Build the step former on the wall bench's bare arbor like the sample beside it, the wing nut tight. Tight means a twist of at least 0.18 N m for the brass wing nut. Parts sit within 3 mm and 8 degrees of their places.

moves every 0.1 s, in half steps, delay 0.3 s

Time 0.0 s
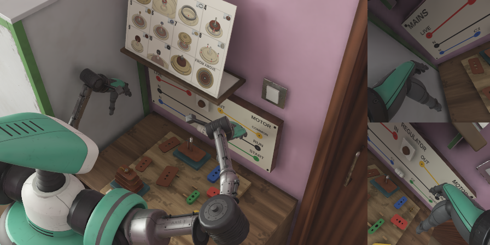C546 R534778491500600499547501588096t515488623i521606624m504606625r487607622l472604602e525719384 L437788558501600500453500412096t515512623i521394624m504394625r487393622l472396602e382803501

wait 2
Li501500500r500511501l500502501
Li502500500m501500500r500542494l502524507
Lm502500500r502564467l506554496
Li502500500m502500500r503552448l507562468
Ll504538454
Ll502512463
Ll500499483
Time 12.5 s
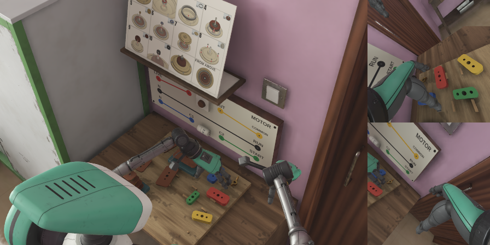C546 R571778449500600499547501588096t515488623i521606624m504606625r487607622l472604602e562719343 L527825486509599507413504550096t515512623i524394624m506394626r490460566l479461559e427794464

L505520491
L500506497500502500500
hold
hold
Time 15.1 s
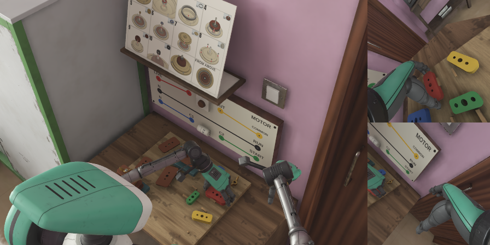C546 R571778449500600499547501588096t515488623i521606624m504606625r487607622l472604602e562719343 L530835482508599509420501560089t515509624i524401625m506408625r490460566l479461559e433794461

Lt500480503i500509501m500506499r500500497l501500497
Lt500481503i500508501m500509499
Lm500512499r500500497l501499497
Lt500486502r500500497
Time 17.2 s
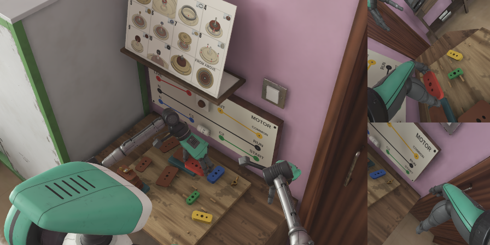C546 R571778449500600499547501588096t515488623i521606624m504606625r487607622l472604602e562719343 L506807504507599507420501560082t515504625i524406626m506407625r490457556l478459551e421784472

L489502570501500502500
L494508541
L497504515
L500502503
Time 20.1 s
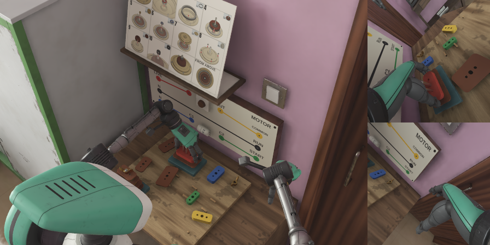C546 R571778449500600499547501588096t515488623i521606624m504606625r487607622l472604602e562719343 L502826524508599508422501562082t515505625i523407627m506408626r490457556l478459551e432773473

hold
L500498500t499489502i500503500m500508500
L500492500t500496501i500501500m500503500
L500474500t500501500i500499500m500499500
L500454500t500501500i500498501m500499500
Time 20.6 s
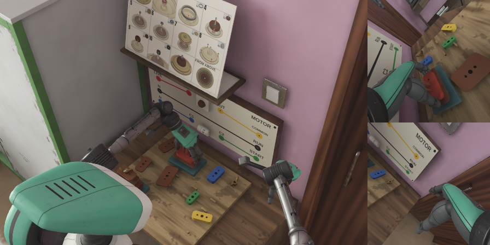C546 R571778449500600499547501588096t515488623i521606624m504606625r487607622l472604602e562719343 L502826524508599508422501562082t515505625i523407627m506408626r490457556l478459551e432773473

L498434501496496498500t500501500i500498501m500498500
L494428499489490496500t500504499i500496500m500494500r500501502l500501501
L482442486486488495500i500495499m500490500r500502504l500501503
L466470473486488495500t500502499i500494498r500504505l501502506e433548509
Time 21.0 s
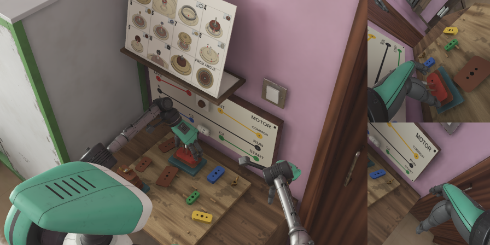C546 R571778449500600499547501588096t515488623i521606624m504606625r487607622l472604602e562719343 L502817524508599508421502561086t515506625i523404627m506407626r490457556l478459551e430772474

L448514459486486495500i500495499r500502506
L436550451483486495500r500501503l501500502
L434568448482486496500t500501500r500501503l500500502
L439568451485486497500r500500502l501501502
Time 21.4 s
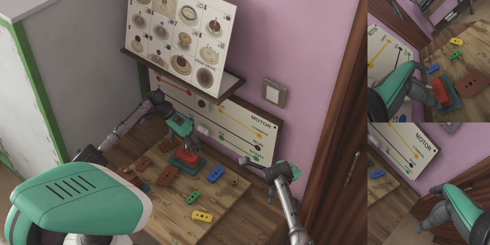C546 R571778449499600499547501588096t515488623i521606624m504606625r487607622l472604602e562719343 L494812518512599498415511552096t515509624i523399626m506397626r490460562l478461556e417781475

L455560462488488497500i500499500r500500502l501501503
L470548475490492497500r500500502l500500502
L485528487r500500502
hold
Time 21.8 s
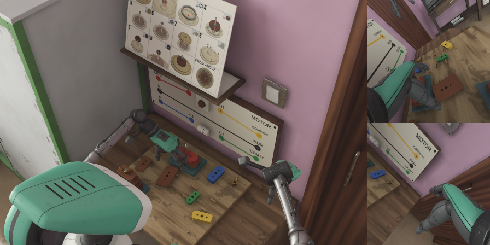C546 R571778449499600499547501588096t515488623i521606624m504606625r487607622l472604602e562719343 L484824509514599491411517543096t515510624i524397625m506397626r490460564l479461558e401797468

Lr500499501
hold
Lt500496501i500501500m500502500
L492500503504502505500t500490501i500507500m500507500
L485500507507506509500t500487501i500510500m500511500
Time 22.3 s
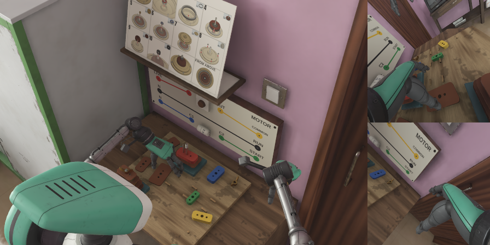C546 R571778449500600499547501588096t515488623i521606624m504606625r487607622l472604602e562719343 L482828508515598489411518541096t515510624i523397625m506397626r490460566l478461559e398799466

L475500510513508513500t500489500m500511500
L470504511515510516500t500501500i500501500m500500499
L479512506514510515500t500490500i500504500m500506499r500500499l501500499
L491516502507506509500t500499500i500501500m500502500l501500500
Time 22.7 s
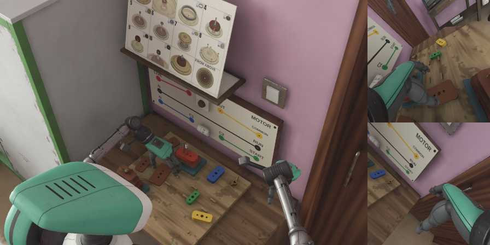C546 R571778449500600499547501588096t515488623i521606624m504606625r487607622l472604602e562719343 L479828509509599493411511545075t515497625i523408626m506407626r490460566l478461559e398797467

L497514500504502505500t500499499i500502499m500504500
Lt500498500i500501500m500504500
Lt501480499i500510500m500512499r500500498l500500498
L500498500t500499500i500501500m500501500r500500501l500500501
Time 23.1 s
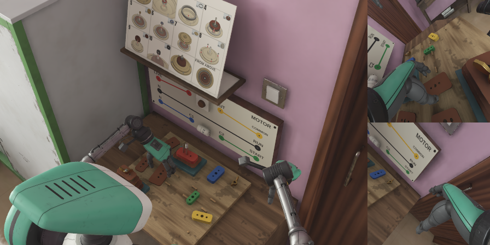C546 R571778449500600499547501588096t515488623i521606624m504606625r487607622l472604602e562719343 L476831510502600500413501549069t515494625i523409626m506411625r490460566l479461559e397797468

Lt500505499m500496500r500500501l500500501
Li500496500
hold
L500506497t500495500i500504500m500505500
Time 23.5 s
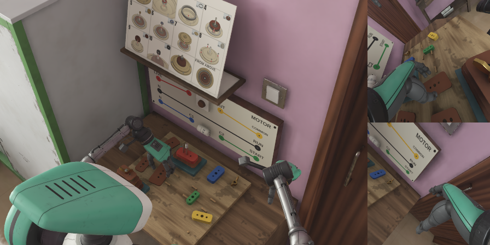C546 R571778449500600499547501588096t515488623i521606624m504606625r487607622l472604602e562719343 L476831510501600500413501549061t515489625i523413626m506414625r490460566l479461559e397797468

L500518497m500505500
L500524497t500494500m500505500
L499522498t500496500i500504500m500505500
L499514498t500496500i500504500m500505500
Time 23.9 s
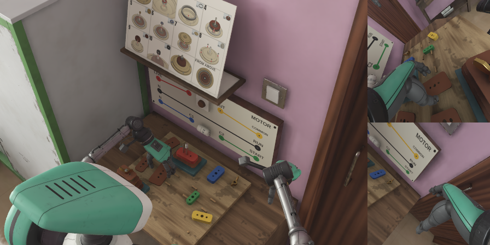C546 R571778449500600499547501588096t515488623i521606624m504606625r487607622l472604602e562719343 L476833510501600500413501549060t515490624i523414626m506415625r490460566l479461560e397797468

Lt500496500i500504500m500505500
Lt500501500i500505500m500501500
L500500500i500505500m500499500
Li500505500
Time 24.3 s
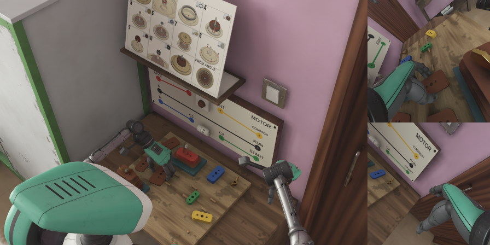C546 R571778449500600499547501588096t515488623i521606624m504606625r487607622l472604602e562719343 L476836510501600500413501549052t515486624i523419626m506420625r490460566l479461560e397798467

Lt500495500i500500499m500502500r500500499
Lt500490499i500501499m500504499r500500497l500500498
hold
L500498500i500503500m500504499r500500497l501500497
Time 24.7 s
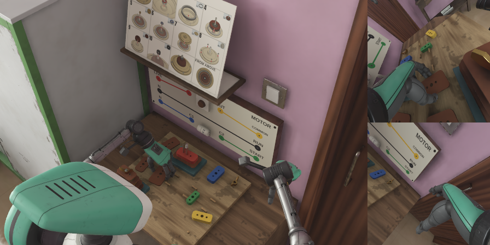C546 R571778449500600499547501588096t515488623i521606624m504606625r487607622l472604602e562719343 L476836510501600500413501549052t515488624i523422626m506420625r490460566l479461560e397798467

Li500504500r500500497
Lt501494500m500504500r500500497l501500498
L500500500t500495500i500504500m500504500r500500497l500500498
Lt500494500i500504500m500504500l500500498
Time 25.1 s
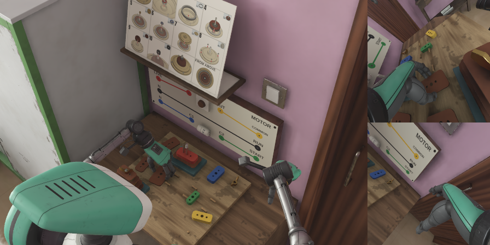C546 R571778449500600499547501588096t515488623i521606624m504606625r487607622l472604602e562719343 L476835510502600500413501549044t515482624i524422625m506423624r490460562l479461556e397798467

L500500500r500499497l500500498
Ll500499498
L500500500r500499498l500499498
L500496500m500504499r499499498
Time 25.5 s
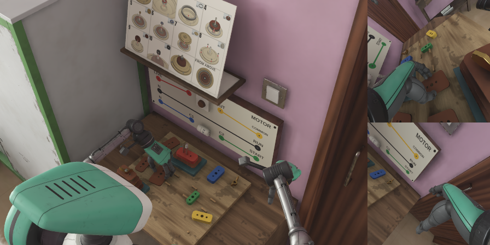C546 R571778449500600499547501588096t515488623i521606624m504606625r487607622l472604602e562719343 L476835510501600500413501549040t515480624i524426625m506424625r490460559l479461554e397798467

L500488500l500499498
L500476500500498500500
L500464500500492500500r500499499l500499499
L500456500500484500500
L500452500500472500500r500499499
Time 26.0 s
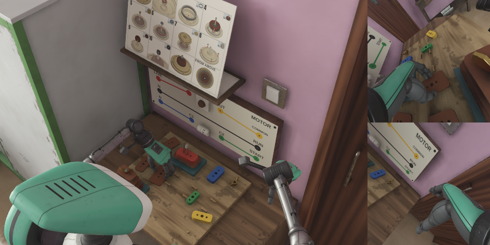C546 R571778449500600499547501588096t515488623i521606624m504606625r487607622l472604602e562719343 L476833510501600500413501549040t515480624i524426625m506424625r490458557l478459551e397797468

L500452500500466500500
L500450500500462500500
L498448501500462500500r500499500
L500450500499464498500
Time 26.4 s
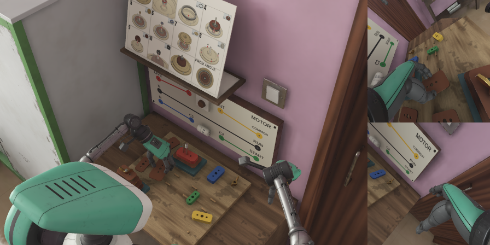C546 R571778449500600499547501588096t515488623i521606624m504606625r487607622l472604602e562719343 L476825510501600500407501536040t515480624i524426625m506424625r490458556l478459551e393797467

L500450500499464498500
L503450500500462500500
L509452505500462500500
L516454510500464500500
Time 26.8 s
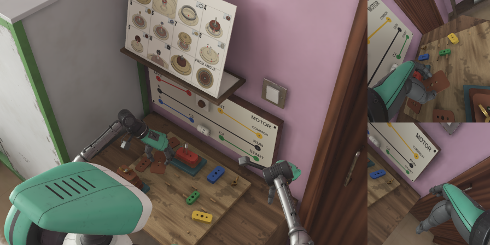C546 R571778449500600499547501588096t515488623i521606624m504606625r487607622l472604602e562719343 L475814510502600500400502510040t515480624i524426625m506424625r490457556l478459551e390796467

L525462516500464500500
L533470520500464500500
L538482523500462500500
L541490524500462500500
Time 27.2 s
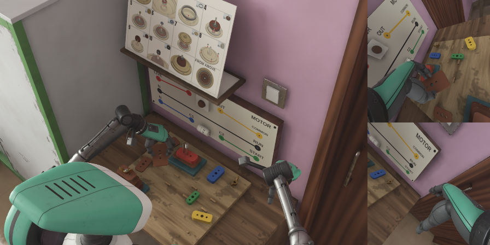C546 R571778449500600499547501588096t515488623i521606624m504606625r487607622l472604602e562719343 L478804512502600500402502482040t515480624i524426625m506424625r490457556l478459551e391795469

L543496525500464500500
L544498524501464502500
L543498525503462500500
L543500525502462499500
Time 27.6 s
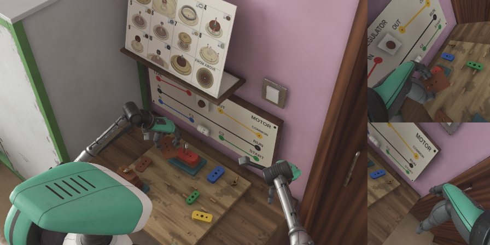C546 R571778449500600499547501588096t515488623i521606624m504606625r487607622l472604602e562719343 L486801516501600499410501456040t515480624i524426625m506424625r490457556l478459551e400793471

L541502524500464500500
L541502524500464500500
L536508520502470499500
L524518514502480499500
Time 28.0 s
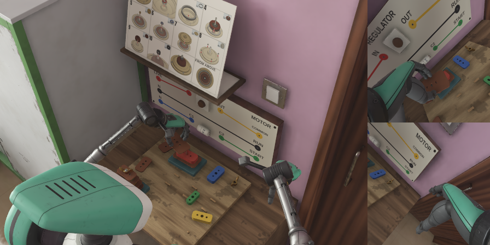C546 R571778449500600499547501588096t515488623i521606624m504606625r487607622l472604602e562719343 L495801522501600499425501434040t515480624i524426625m506424625r490457556l478459551e410791472

L511520507501488502500
hold
hold
hold
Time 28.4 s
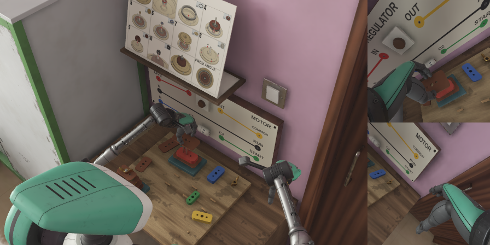C546 R571778449500600499547501588096t515488623i521606624m504606625r487607622l472604602e562719343 L502804526502600499439500421040t515480624i524426625m506424625r490457556l478459551e416790471

L500500500
hold
L499504496499500498500
L498508494498500497500
L496510495
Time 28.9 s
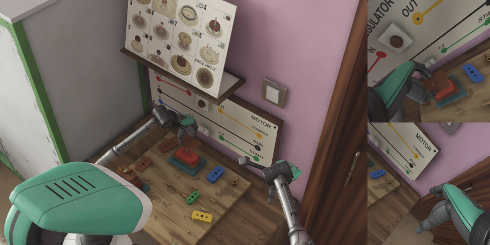C546 R571778449500600499547501588096t515488623i521606624m504606625r487607622l472604602e562719343 L502805526501600500440500420040t515480624i524426625m506424625r490457556l478459551e416790471

L499508498
L500510500
L500510500
L499506498
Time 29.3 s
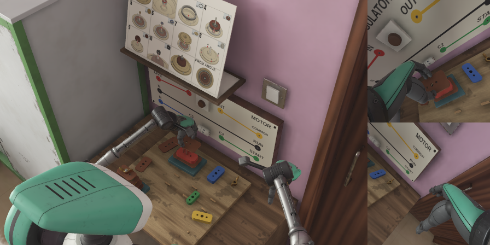C546 R571778449500600499547501588096t515488623i521606624m504606625r487607622l472604602e562719343 L501807525502600499440500420040t515480624i524426625m506424625r490457556l478459551e415791470

hold
hold
L500500500
L500502500
